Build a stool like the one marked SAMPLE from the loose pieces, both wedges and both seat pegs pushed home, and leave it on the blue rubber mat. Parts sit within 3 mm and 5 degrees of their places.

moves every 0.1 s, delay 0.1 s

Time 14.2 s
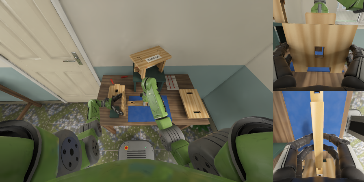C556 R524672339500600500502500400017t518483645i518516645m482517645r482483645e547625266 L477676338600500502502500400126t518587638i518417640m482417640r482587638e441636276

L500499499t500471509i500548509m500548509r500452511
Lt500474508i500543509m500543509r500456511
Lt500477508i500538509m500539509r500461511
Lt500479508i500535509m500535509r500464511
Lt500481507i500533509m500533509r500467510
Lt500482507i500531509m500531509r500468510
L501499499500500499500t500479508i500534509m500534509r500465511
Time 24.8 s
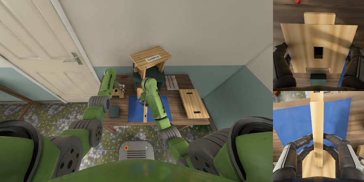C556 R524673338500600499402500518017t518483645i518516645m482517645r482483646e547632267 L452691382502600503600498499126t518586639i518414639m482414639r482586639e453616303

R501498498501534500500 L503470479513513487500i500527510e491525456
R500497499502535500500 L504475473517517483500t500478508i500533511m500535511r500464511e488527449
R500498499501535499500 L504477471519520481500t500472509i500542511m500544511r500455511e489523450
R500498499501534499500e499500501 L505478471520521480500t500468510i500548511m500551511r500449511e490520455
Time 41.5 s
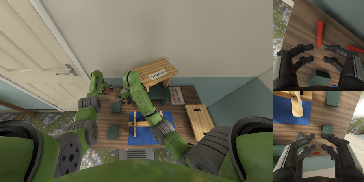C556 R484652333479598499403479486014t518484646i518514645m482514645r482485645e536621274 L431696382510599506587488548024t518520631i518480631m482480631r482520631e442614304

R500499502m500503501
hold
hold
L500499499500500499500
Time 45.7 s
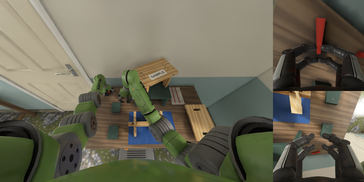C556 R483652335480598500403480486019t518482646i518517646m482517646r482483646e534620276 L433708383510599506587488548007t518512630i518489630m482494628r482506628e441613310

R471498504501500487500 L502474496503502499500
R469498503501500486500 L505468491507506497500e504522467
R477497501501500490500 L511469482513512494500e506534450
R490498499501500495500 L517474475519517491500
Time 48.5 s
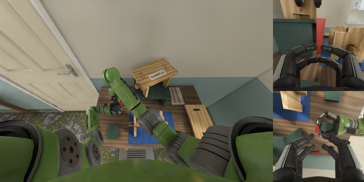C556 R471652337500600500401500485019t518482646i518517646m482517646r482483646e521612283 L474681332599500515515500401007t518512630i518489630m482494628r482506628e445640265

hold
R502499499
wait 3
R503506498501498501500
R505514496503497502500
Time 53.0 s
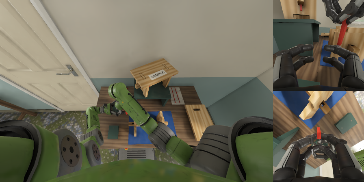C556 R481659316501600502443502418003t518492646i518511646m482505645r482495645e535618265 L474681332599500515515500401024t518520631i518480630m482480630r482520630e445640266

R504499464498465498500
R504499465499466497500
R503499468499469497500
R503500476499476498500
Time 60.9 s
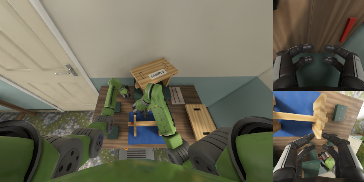C556 R507651312472596499405473485019t519483647i518518647m482517646r482483646e553622248 L482695377534591523479484596024t518520631i518480630m482480630r482520630e457636286

B515526500
B519531500
L494502502500500499500 B516526500
hold
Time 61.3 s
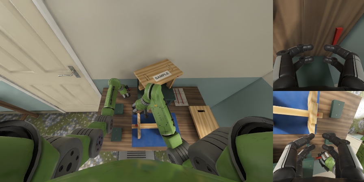C556 R507651312473596499405473485019t519483647i518518647m482517646r482483646e555622248 L483695377534591523479484596024t518520631i518480630m482480630r482520630e458636285

hold
L509494494
hold
hold
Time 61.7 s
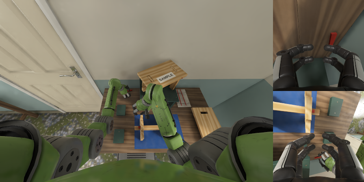C556 R508651312472596499405472485019t519483647i518518647m482517646r482483646e552622248 L482694377533591523479483596024t518520631i518480630m482480630r482520630e456636286

hold
hold
hold
hold
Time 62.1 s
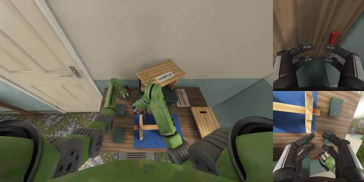C556 R508651312473596499405473485019t519483647i518518647m482517646r482483646e554622248 L483695377534591523479484596024t518520631i518480630m482480630r482520630e458636285

R503498496
R503499497
L501499502500500503500
L501499508500500507500
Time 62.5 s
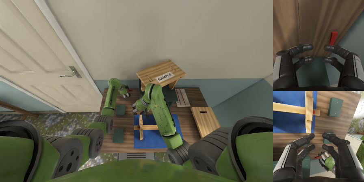C556 R507651312472596499405473485019t519483647i518518647m482517646r482483646e553622249 L482695377533592523479483596024t518520631i518480630m482480630r482520630e457636286

L502499515500500515500
L505499522500501524500
L506497522500501525500
L505496516500500519500
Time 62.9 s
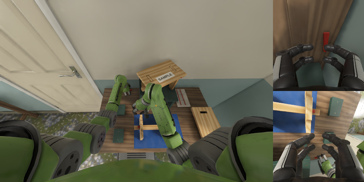C556 R508651312473596499405473485019t519483647i518518647m482517646r482483646e554622248 L484695385507597522485479597024t518520631i518480630m482480630r482520630e465629295

L503498508500500511500
L501498503501500505500
L499499500501500502500
hold
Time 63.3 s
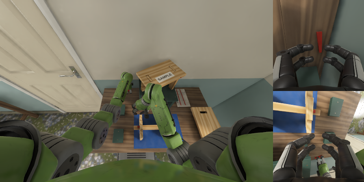C556 R507651312473596499405473485019t519483647i518518647m482517646r482483646e553622248 L484694387497597523487477597024t518520631i518480630m482480630r482520630e467626298

hold
hold
L500501500
L499510503
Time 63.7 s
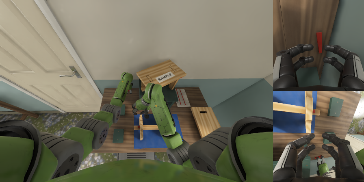C556 R507651312473596499405473485019t519483647i518518647m482517646r482483646e553622248 L484695388497597523487477597024t518520631i518480630m482480630r482520630e468626298

L497519506499500500500
L496525507
L498525505
L499518501
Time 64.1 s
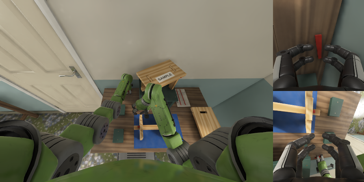C556 R507651312473596499405473485019t519483647i518518647m482517646r482483646e553622248 L483704390497598521487479597024t518520631i518480630m482480630r482520630e468621304

L500509499
L500503498
hold
Lm500499501
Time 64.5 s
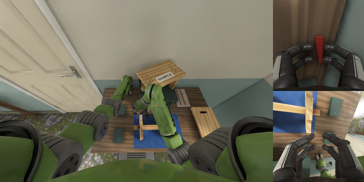C556 R507651312473596499405473485019t519483647i518518647m482517646r482483646e553622248 L483706391497598522487478597023t518520631i518481630m482481630r482520630e468620306

hold
Lt500496500i500501501m500501501r500498500
Lt500494500i500504501m500504501r500495500
hold
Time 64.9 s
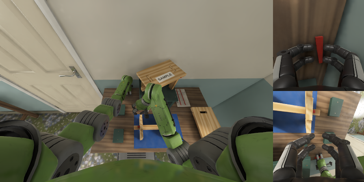C556 R507651312473596499405473485019t519483647i518518647m482517646r482483646e553622248 L483707391497598522487478597019t518517631i518482630m482482630r482518630e468620306

Lt500496500i500504501m500504501r500495500
Lt500497500i500504501m500504501r500495500
Lt500502499i500500501m500504500r500495500
Lt500501499m500502500r500499500
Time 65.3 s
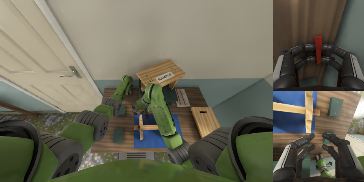C556 R507651312473596499405473485019t519483647i518518647m482517646r482483646e553622248 L483706391497598522487478597013t518514631i518485631m482487631r482513631e468620306

Lt500498498i500504498m500503498r500497498
Lt500495498i500508496m500506496r500493496
Lt500494497i500510495m500509495r500490495
Lm500509495r500491495
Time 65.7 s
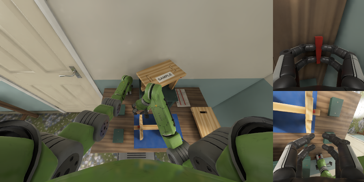C556 R507651312473596499405473485019t519483647i518518647m482517646r482483646e553622248 L483707391497598522487478597012t518514630i518486630m482488630r482512630e468620306

hold
hold
L499495499r500493496
L499488498500499500500
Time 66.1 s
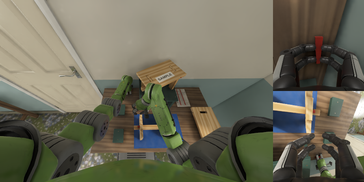C556 R507651312473596499405473485019t519483647i518518647m482517646r482483646e553622248 L483706391497598522487478597011t518513629i518486630m482488630r482511629e468620306

L500476497499497498500
L501470493497493497500
L501473487493486493500
L502482480488478490500
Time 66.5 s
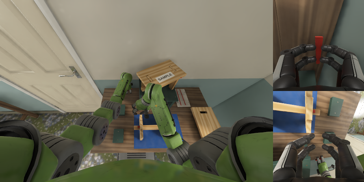C556 R507651312473596499405473485019t519483647i518518647m482517646r482483646e553622248 L483696388500599517476483596011t518513629i518486630m482488630r482511629e467623302

L502489477485473488500
L501491476484471487500
R498500501 L501492475483471486500
R495499503500500499500 L501492473483471485500
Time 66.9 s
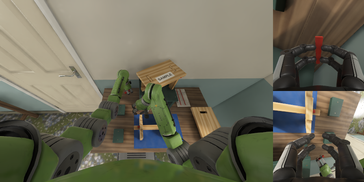C556 R507651312473596499405473485019t519483647i518518647m482517646r482483646e553622248 L484693379512599502444505583011t518513629i518486630m482488630r482511629e465623302

R485499513500500495500 L502492473483470485500
R473499524501500492500 L502493473483470485500
R461498535501500489500 L501493474483471486500
R453498542501500487500 L501494473483471485500i500509495r500494498
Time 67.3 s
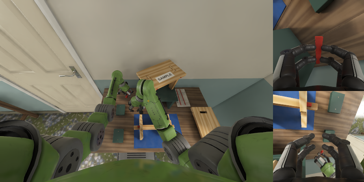C556 R500651319480598499403480485019t519483647i518518647m482517646r482483646e549621256 L485690369534593489420535549011t518513629i518486630m482488630r482511629e459625299

R453497541501500487500 L501494473483470485500
R460497535502500489500e459474541 L501494472483470485500e488517474
R474497522502500493500 L502493472482471485500
R487497511502500497500 L502493472481473485500
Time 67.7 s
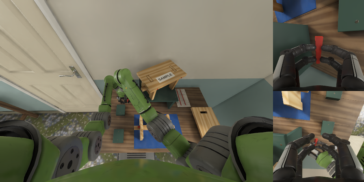C556 R483651335499600499401499485019t519483647i518518647m482517646r482483646e530609277 L487687356559580489420559498011t518513629i518486630m482488630r482511630e454633285

L502492476479475485500
R501498500501500500500 L501492479476478484500
L499493482474481483500
L497494485473483483500
